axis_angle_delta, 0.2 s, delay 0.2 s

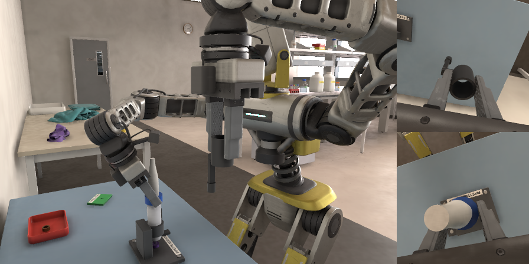R 448 -26 912, -49 11 -87, 22 97 0, 42. L 484 261 1105, 0 0 -100, 15 99 0, 32. Base. Camera 755 553 1208, -60 -77 -20, -79 61 0

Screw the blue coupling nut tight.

right position: 0.0 -0.1 -0.1; rotation: 0.00 0.00 -1.00 50.0; gripper: 2.9
left position: 0.0 0.0 0.0; gripper: 1.9
base: 0.0 0.0 0.0
